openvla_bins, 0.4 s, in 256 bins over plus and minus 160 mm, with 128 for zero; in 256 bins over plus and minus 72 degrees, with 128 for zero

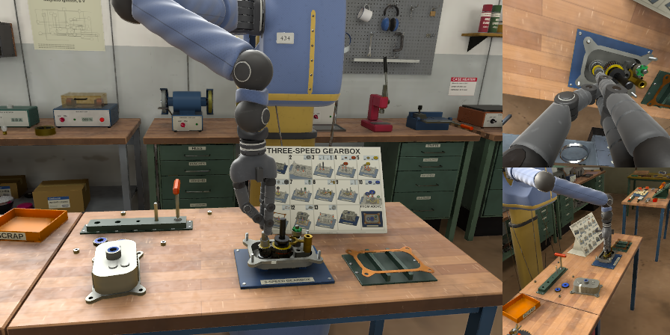R 10 133 920, 3 95 32, 95 -12 28, 0, tips 0 21 172, 15 27 192, -15 27 192. Base. Camera 552, 2 -95 -31

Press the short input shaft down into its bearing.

128 129 128 128 128 128 0 128 129 128 128 128 128 128 128 128 128 128 128
